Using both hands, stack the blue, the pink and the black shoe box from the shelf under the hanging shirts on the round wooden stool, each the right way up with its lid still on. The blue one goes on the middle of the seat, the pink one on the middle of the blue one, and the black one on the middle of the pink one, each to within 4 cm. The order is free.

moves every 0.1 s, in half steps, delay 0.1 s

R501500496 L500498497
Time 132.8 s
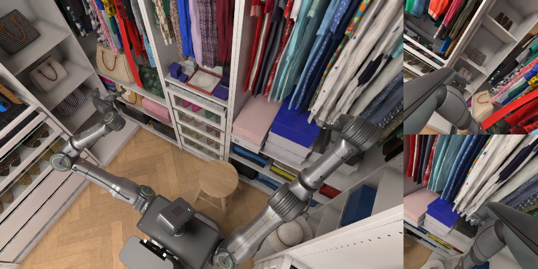C559 R612696360500600500553500585114t518487647i525624648m505625649r485625645l467623622e563709305 L367729458510533594599503488114t518513647i525376648m505376649r485375645l467377622e321751374

Rm500498500
Ri497500500m500477498r500488501l500497501
Ri495500500m500448482r500451492l502474508
Ri494500499m502436454r502430465l507437495
Rm503455450r503442437l509429462
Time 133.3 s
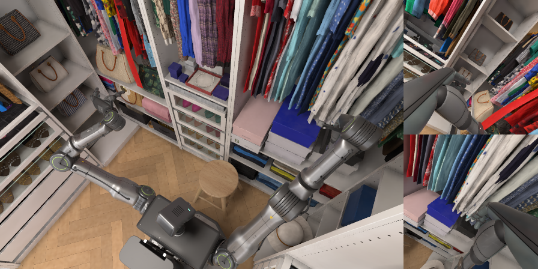C559 R612696360500600500552500585098t518487647i521623648m504583638r485589642l468605629e563709305 L367729458510533594599503488114t518513647i525376648m505376649r485375645l467377622e321751374

Ri498502499m502482465r503473449l506455446
Rm501496486r501495475l501488458
Rm500499492l500500484
Rr500500497l501500496
Rl501500498 Lt508496502i500496499m500499500
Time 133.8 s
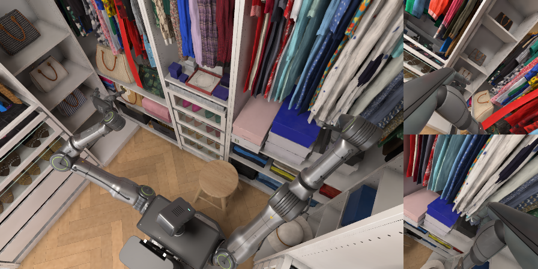C559 R612696360500600500552500585082t518487647i518621649m507552590r488547583l475545574e563709305 L367729458510533594599503488114t518513647i525376648m505376649r485375645l467377622e321751374

Rm500500499r500500497 Lt544469501i502482492m500489498r500495499l500499500
Rl500501498 Lt568433484i504466480m500473495r498486495l497495497
Lt558404460i506461471m500459486r496465483l492488492
Rr500501499l500501499 Lt511399444i505472477m501458476r495466480l488481484
Rr500501499 Lt478428457m501477484r496472479l489480481
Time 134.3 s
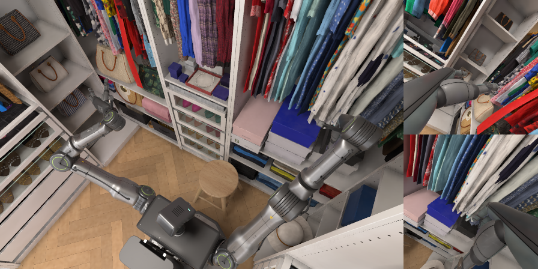C559 R612696360500600500552500585082t518487647i518621649m507552589r488547580l475546572e563709305 L367729458510533594599503488073t595431621i530340627m505339640r482348634l461369617e321751374

Rl500500499 Lt479467479i501495494m500488489r498487487
Lt487489494i500497496m500494494r499493492l497494493
Lt493496499i500498497m500495495l499498497
R500498497e500498500 L501496496l500500499
R500492497e500492500 L501490496e500492500
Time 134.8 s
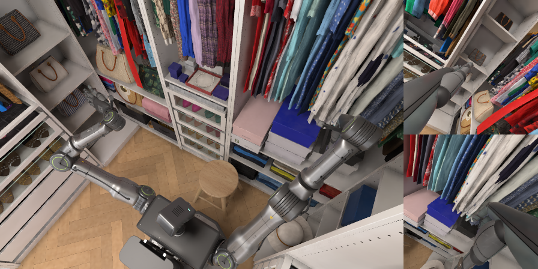C559 R612696360500600500552500585082t518487647i518621649m507552589r488548579l474546571e563709305 L367729458510533594599503488036t567377590i532329615m505318622r479328616l453355604e321751374

R498484496e500484500 L501482496t501500500l500500499e500484500
R500474494e500476500 L498472496t502500499l500500499e500474500
R500464494e502466501 L500462497l500500499e500464500
R501454496e506460505 L500452497l499496495e501450496
R501444496e508458509 L501444496e504438490
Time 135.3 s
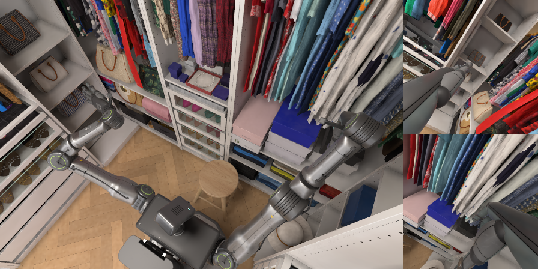C559 R612691360500600500552500585082t518487647i518621649m507552589r488548579l474546571e563705305 L367724458511533594599503488036t568377589i532329615m505318621r479328616l454359608e321747374

R503436497e506452508 L501436496t498499500e506428481
R503434497e503448503 L501432496e506428481
R501436496e500446500 L500436497t499500500l499497496e505434488
R501438496e500446500 L498438496t501500500e502438494
R501442498e502448501 L500444497t500500499e501444498
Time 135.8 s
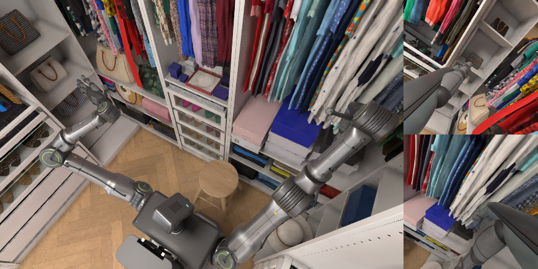C559 R612678360501600501553499585082t518487647i518621649m507552589r488548579l474546571e563693306 L368710458510533594599503488035t566377589i532329615m505318621r479328616l453357605e322732371

R503444500e502448501 L500444497t499500500e502446501
R504444498e502448501 L500444497t501500500e500448503
R503442497e502448501 L500444497t499499500e502446501
R501442496e502446501 L501444496t498499500e501444498
R501442496e502446501 L501442496t500501500e501442498
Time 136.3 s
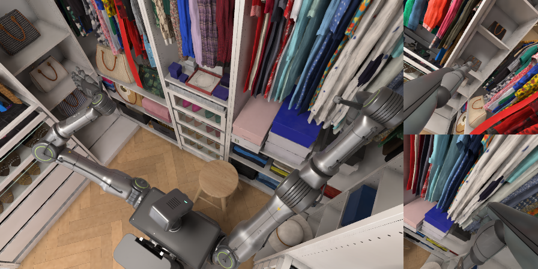C559 R612665360501600501553499585082t518487647i518621649m507552589r488548579l474546571e563681306 L367698458510533594599503488036t568377588i532329615m505318621r479328616l453357605e321720371

R503442497e502446501 L500442494t499500500e501442498
R503442497e502446501 L498442496e501444498
R503442497e502446501 L500442497e501444498
R503438497e500446500 L500440497e502440494
R503440497e500446500 L501440496e501440496
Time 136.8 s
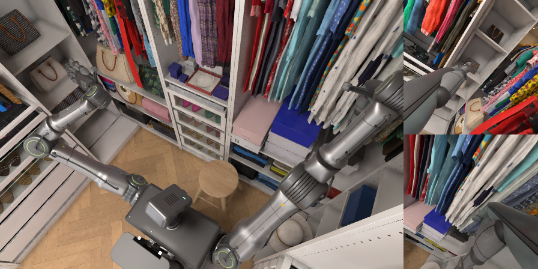C559 R612653360501600501553499585082t518487647i518621649m507552589r488548579l474546571e563668306 L367685458510533594599503488036t567377588i532329615m505318621r479328616l453357605e321707371

R501442496e502448501 L500442494e501444498
R501442496e502448501 L501444496e502444501
R503442497e502448501 L500444497e502444501
R501440498e500446500 L500442497e503440497
R503440497e500446500 L500442497e503442497
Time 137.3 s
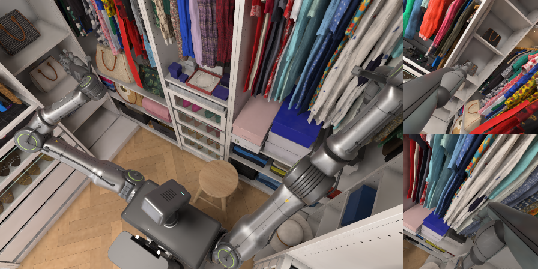C559 R612640360501600501553499585082t518487647i518621649m507552589r488548579l474546571e563656306 L367673458510533594599503488036t566377588i532329615m505318621r479328616l453357605e322695371

R501440496e502446501 L500442494e503442497
R501442496e502448501 L500442494e501444498
R503446497e503448503 L501446496e500450506
R503454497e500446500 L500454497e496462520
R503464497e495452496 L500464497e497472521
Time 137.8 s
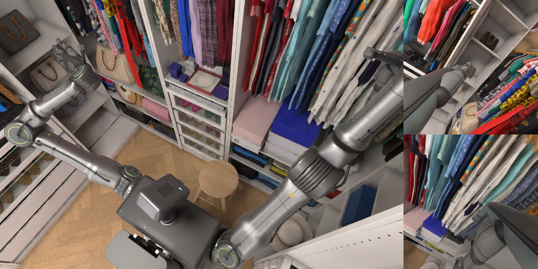C559 R612628360501600501553499585082t518487647i518621649m507552589r488548579l474546571e563643306 L367661458510533594599503488036t566377588i532329615m505318621r479328616l453357605e321682371

R501474496e495466496 L500474497e499480513
Re498484499 Le502486501
hold
R500498494
hold
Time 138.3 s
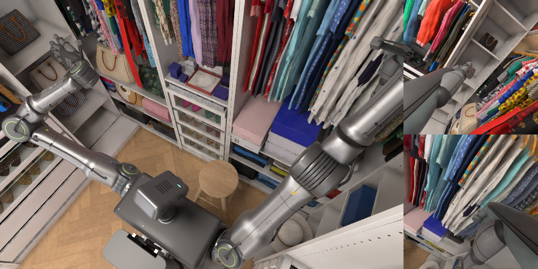C559 R612624360500600500552500585082t518487647i518621649m507552589r488548579l474546571e563636305 L367657458510533594599503488036t566377588i532329615m505318621r479328616l453356605e321679374

hold
hold
hold
L500496494
hold
hold
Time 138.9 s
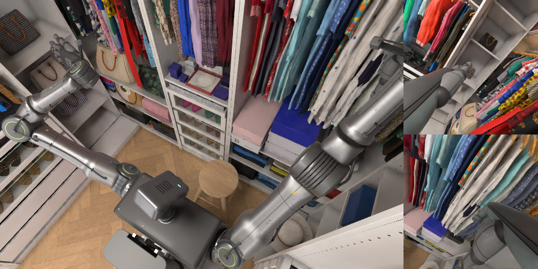C559 R612624360500600500552500585082t518487647i518621649m507552589r488548579l474546571e563637305 L367657458510533594599503488036t566377588i532329615m505318621r479328616l453356605e321679374

hold
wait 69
Ll500500499
hold
Ll500500499
Ll499496495
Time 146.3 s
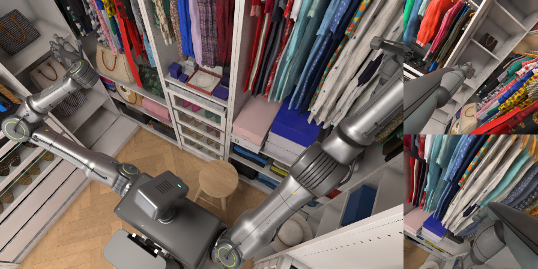C559 R612624360500600500553500585082t518487647i518621649m507552589r488548579l474546571e563637305 L367657458510533594599503488036t566377588i532329615m505318621r479328616l453358607e321679374

Ll499496495
hold
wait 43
L500500497
L503504500498502499500
L507510504496504499500
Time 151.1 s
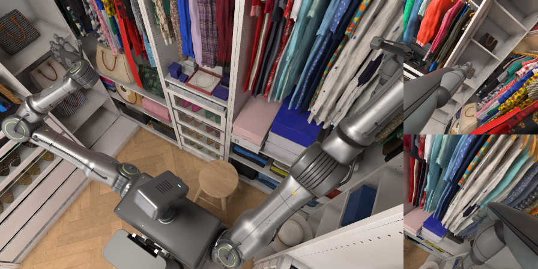C559 R612624360500600500553500585082t518487647i518621649m507552589r488548579l474546571e563637305 L368657458511533594599503488036t566377588i532329615m505318621r479328616l453356605e321679374

L512516508494506498500
L515524510490510496500
L519532514488512495500
L524540518484516494500
L531548522483518493500
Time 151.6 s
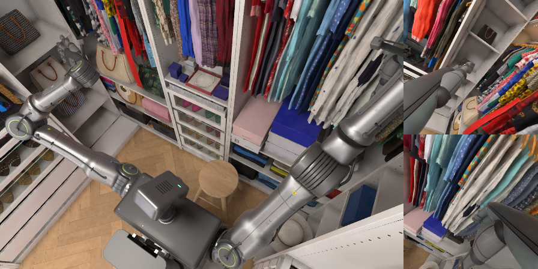C559 R612624360500600500553500585082t518487647i518621649m507552589r488548579l474546571e563637305 L371662461518539590598499481036t566377588i532329615m505318621r479328616l453356605e321681378

Re498498499 L537552522480520493500
L544558523480522493500
L551562521478526492500
L559564520477530490500
L565568520474532490500
